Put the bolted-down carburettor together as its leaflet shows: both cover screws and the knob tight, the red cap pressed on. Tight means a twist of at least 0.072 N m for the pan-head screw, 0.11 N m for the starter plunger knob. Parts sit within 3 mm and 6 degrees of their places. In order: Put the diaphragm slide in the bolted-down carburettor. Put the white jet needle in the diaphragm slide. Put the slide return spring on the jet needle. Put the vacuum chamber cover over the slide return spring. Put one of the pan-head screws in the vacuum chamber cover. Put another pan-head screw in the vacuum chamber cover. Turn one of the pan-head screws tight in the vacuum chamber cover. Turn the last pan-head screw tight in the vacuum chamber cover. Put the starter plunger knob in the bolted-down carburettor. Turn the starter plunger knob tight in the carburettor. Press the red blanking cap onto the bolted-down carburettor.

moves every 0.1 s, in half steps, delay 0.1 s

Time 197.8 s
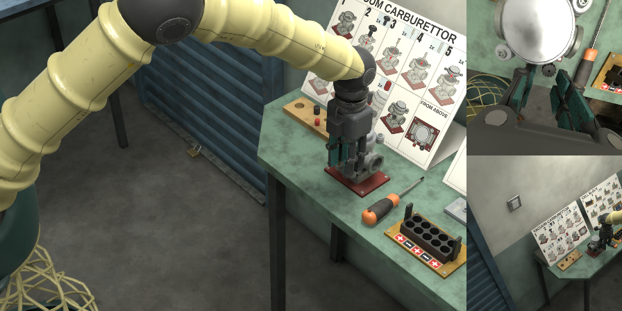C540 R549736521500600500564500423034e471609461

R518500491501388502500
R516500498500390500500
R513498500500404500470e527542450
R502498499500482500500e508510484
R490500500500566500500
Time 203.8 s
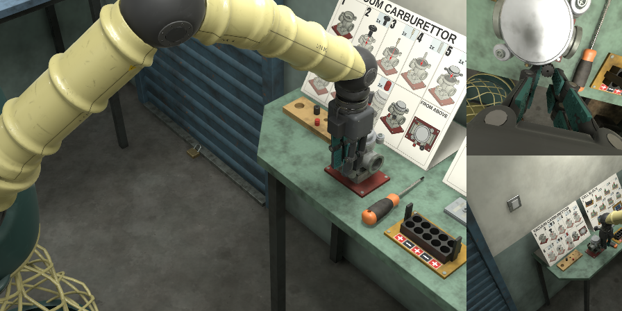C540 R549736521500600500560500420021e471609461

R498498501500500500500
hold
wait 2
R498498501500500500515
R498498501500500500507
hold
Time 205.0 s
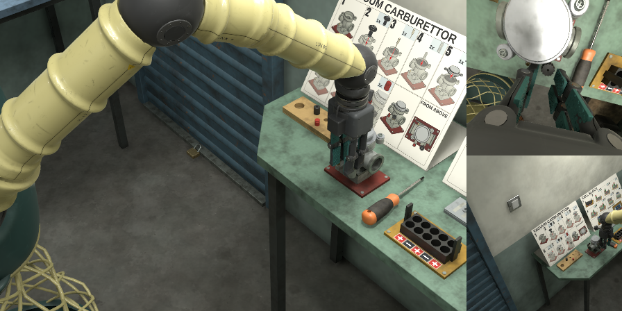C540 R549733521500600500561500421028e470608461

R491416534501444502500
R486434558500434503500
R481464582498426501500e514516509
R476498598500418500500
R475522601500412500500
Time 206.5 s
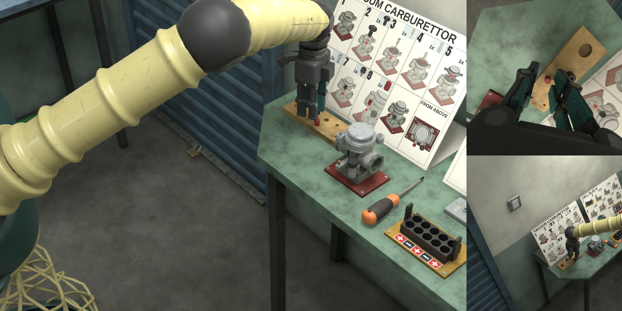C540 R535743578500600499549501587028e487634481

R500508503
R500502500500500500500
hold
hold
hold
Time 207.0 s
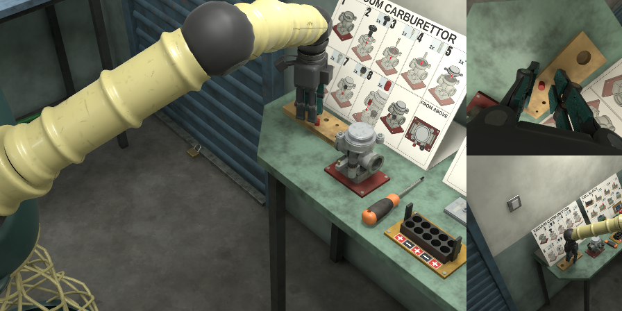C540 R534746580500600500545500589028e488636482

hold
R500500500
hold
hold
R502508499e505510496
R500516500
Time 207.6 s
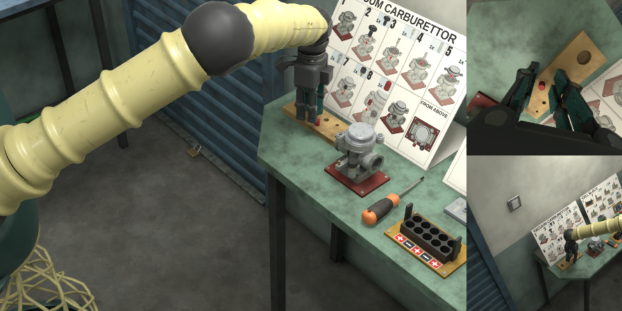C540 R534746580500600500545500589028e488636482

R500518500
R498512501
R498506501
R500502500500500500472
hold
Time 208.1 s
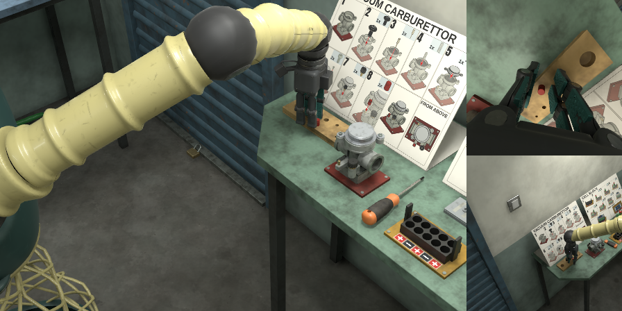C540 R535749580500600500545500589028e489638483

hold
hold
R500496500
R500478500
R499456498
R500428493
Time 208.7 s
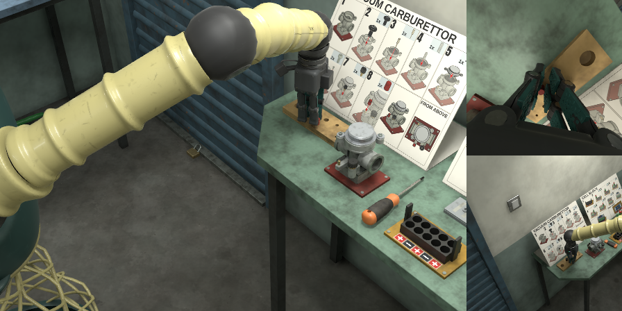C540 R535748580500600500545500589011e488637482

R501410484
R504398475e483458458
R505400464500500500500
R507406452
R507412442498494501500
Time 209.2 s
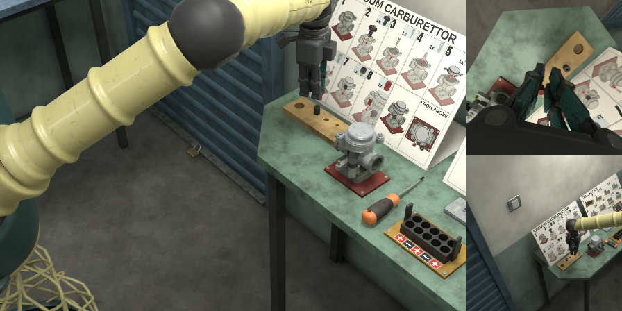C540 R535724574500600500545499589011e484626473

R510420433498478501500
R511430424498462501500e493488418
R513446413498450501500
R514464405498444501500
R514490402500440500500
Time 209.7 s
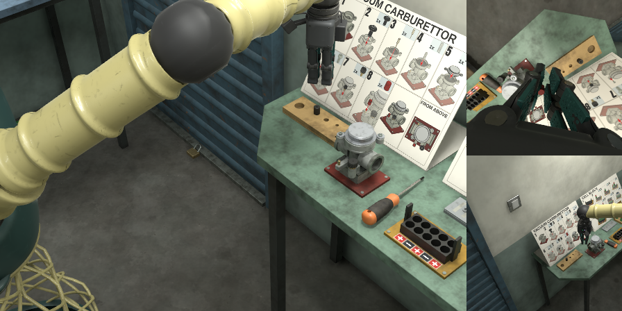C540 R538704555500600500521500598011e480620453

R513518403500440500500
R512552416498444501500e515546419
R511576434498450501500e521554437
R507594455498462501500e520550460
R501598472500476500500e519544476
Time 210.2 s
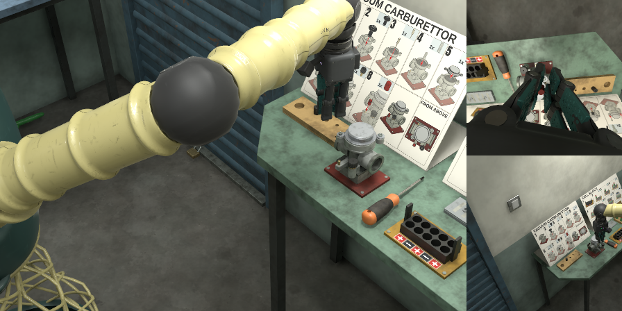C540 R541712532500600500469500595011e483629430

R501588484e517536490
R500572493500498500500e514528499
R499552498
R500532500
R500512500
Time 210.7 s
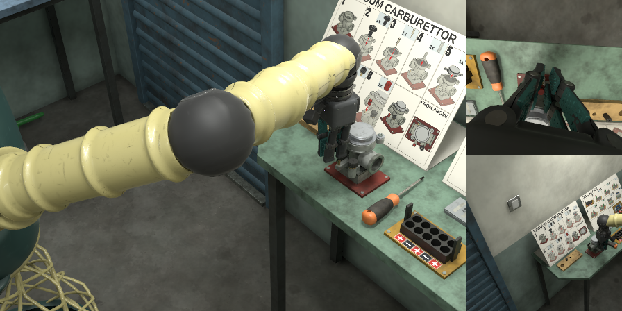C540 R542734527499600500459500591011e487638427

hold
hold
R498500501
hold
R497500502
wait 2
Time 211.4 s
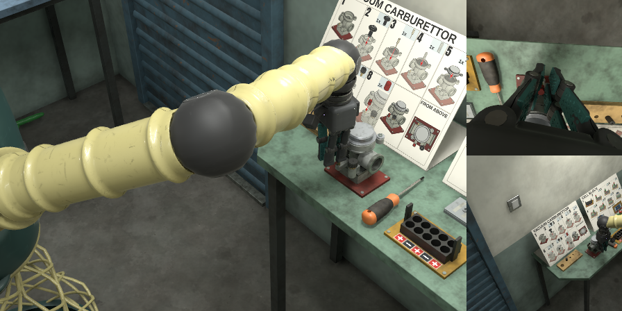C540 R542736527500600500459500591011e487639427

hold
R501500502
hold
R500504503
R498508501
R498510501
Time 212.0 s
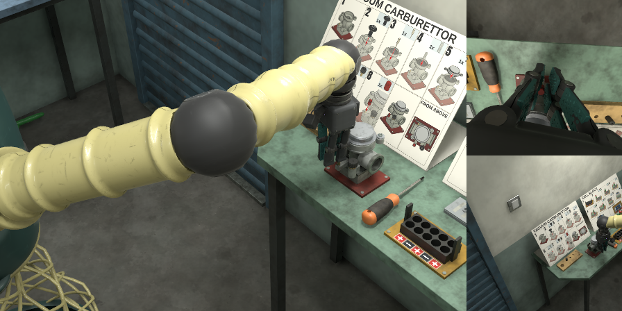C540 R542736528500600500459500591011e488639428

R500510500
R500510500
R498510501
R498510501
R498508501
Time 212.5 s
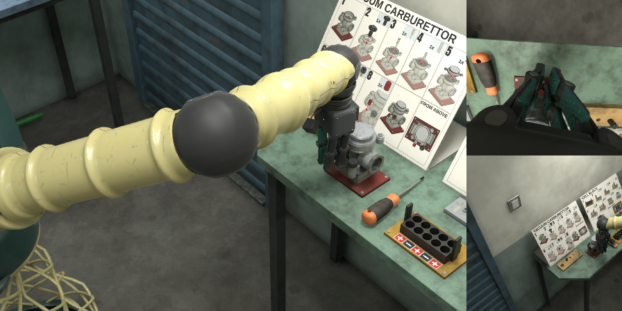C540 R542739527500600500459500591011e488640428

R500510500
R500514500
R500516500
hold
R501502502500500500500
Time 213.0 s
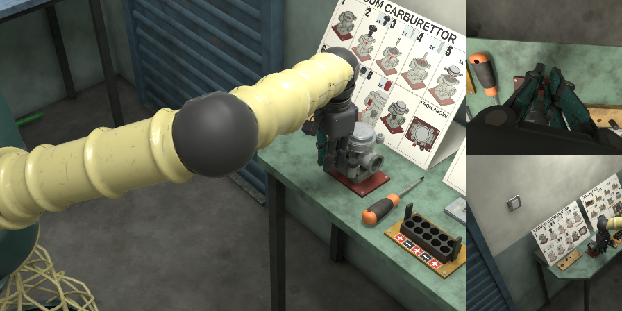C540 R542740528501600501459500591011e488640428

R500502500
hold
hold
hold
hold
R500498500498498501500
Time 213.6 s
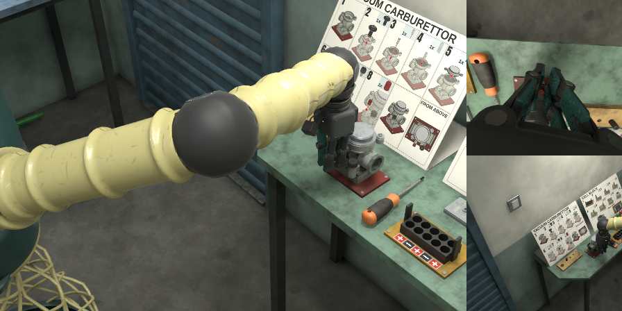C540 R542740528501600501459500591011e488640428

R498496501497498502500
hold
hold
hold
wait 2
R498498501500500500514
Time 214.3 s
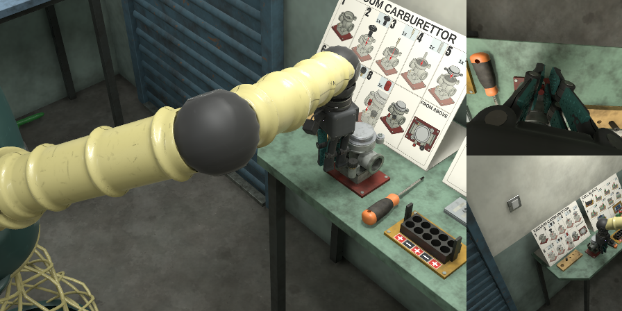C540 R542740528500600499458500591011e488640429

R498498501500500500509
hold
R500498500
R499490498
R499476498
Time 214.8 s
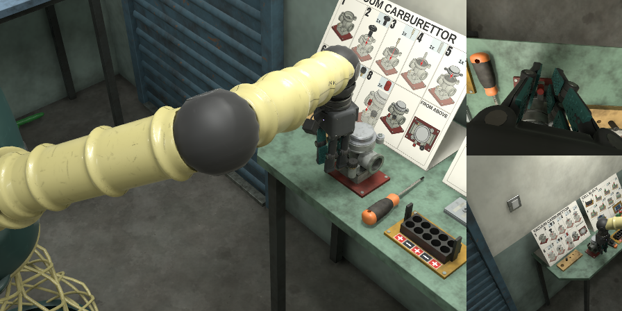C540 R542739528500600499458500591020e488640429

R491458494
R480440487
R470426477500500500527e474472462
R464420472e470472453
R464430472498500501540e471474457
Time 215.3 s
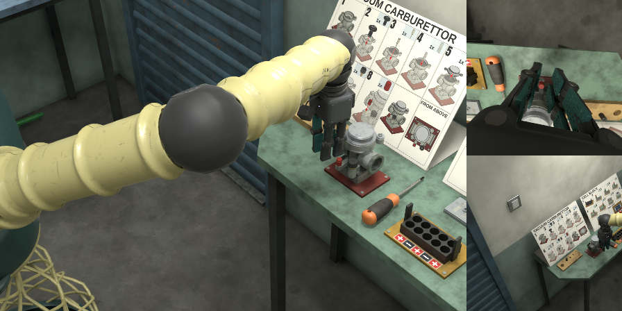C540 R538727525500600500458500591023e484634424

R468444474498500501529
R473468480
R483494488
R494506495
hold
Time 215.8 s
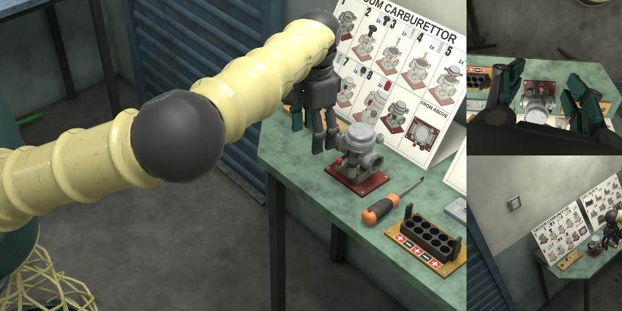C540 R530715519500600499458500591070e478630415

R498500501
hold
hold
hold
hold
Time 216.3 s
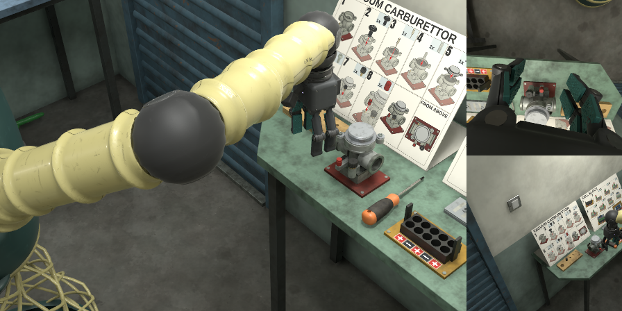C540 R530716518499600499458501591070e478630415

hold
hold
hold
hold
hold
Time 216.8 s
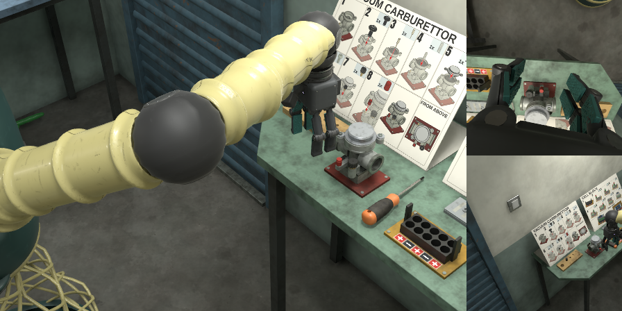C540 R530716518499600499458501591070e478630415

done
